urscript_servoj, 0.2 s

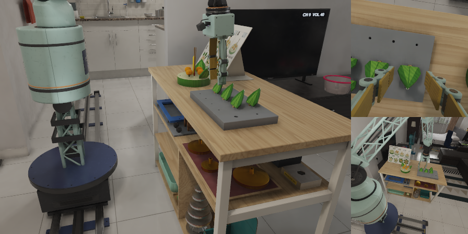R joints 37 50 104 6 24 -42, 669 -461 840, 6 0 -100, 0 100 0, 73. Torso joints 165. Camera 218 -1436 1119, 25 88 -40, 96 -27 0
servoj([0.6420, 0.8643, 1.8193, 0.0988, 0.4130, -0.7350])
rq_move(149)
set_torso([0.165])

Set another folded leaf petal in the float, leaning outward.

servoj([0.6442, 0.8956, 1.8226, 0.1308, 0.3692, -0.7607])
